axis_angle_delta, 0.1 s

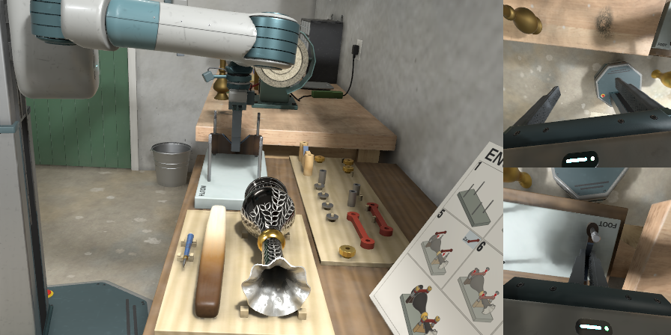R 495 -65 856, 0 0 -100, 25 97 0, 9. L 380 332 1078, 0 0 -100, 0 -100 0, 128. Base. Camera 180 -1302 1237, 27 91 -33, 96 -26 5

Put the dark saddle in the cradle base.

right position: 0.0 0.0 -0.6; rotation: -0.50 -0.75 -0.44 0.1; gripper: 0.7
left position: 0.0 0.0 0.0
